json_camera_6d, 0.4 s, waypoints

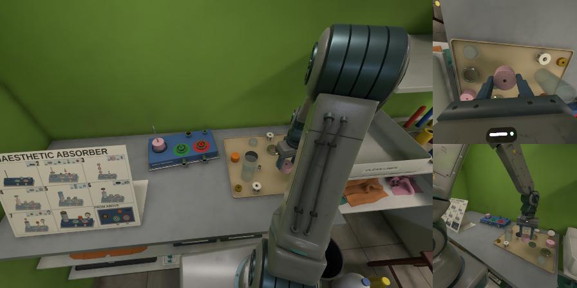R 269 77 767, 0 68 74, -96 20 -18, 49. Base. Camera 723, 0 -68 -73
{"arm": {"position": [0.269, 0.077, 0.767], "rotation": [0.271, 0.710, -0.650, -0.963, 0.199, -0.184], "gripper": 0.049}, "base": [0.000, 0.000, 0.000]}

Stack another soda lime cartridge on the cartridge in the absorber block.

{"arm": {"position": [0.140, 0.005, 0.738], "rotation": [0.262, 0.708, -0.656, -0.965, 0.188, -0.183], "gripper": 0.039}, "base": [0.000, 0.000, 0.000]}
